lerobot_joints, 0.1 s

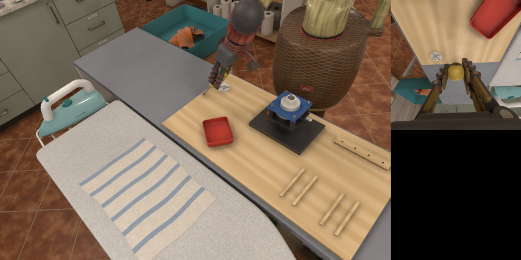R joints 18 8 34 92 -31 53 114, 503 -268 147, -16 -38 -91, 93 -37 -1, 31. Torso joints 243. Camera 1192 33 747, -56 -35 -75, -41 90 -12
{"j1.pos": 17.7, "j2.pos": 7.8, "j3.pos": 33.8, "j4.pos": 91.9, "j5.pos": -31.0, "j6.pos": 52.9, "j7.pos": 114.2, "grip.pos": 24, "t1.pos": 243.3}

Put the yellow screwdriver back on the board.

{"j1.pos": 18.7, "j2.pos": 8.6, "j3.pos": 34.3, "j4.pos": 92.5, "j5.pos": -23.4, "j6.pos": 48.1, "j7.pos": 109.1, "grip.pos": 21, "t1.pos": 243.1}
